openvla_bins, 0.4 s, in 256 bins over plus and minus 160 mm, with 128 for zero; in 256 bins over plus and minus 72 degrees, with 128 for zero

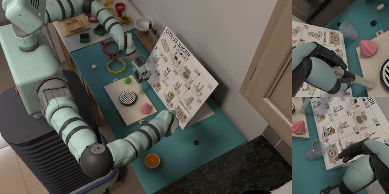R 90 115 1163, 0 59 81, 35 -76 55, 65, tips 12 0 104, 17 78 106, 4 78 105. L -26 -89 1386, 0 58 81, -77 -52 37, 18, tips 13 -24 104, 18 -55 105, 3 -55 105. Base. Camera 1999, -1 -59 -81

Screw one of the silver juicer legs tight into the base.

128 128 128 128 128 128 206 128 128 128 128 128 128 128 128 128 129 128 128 127 79 60 40 127 125 128 128 131 128 128 131 128 128 128 128
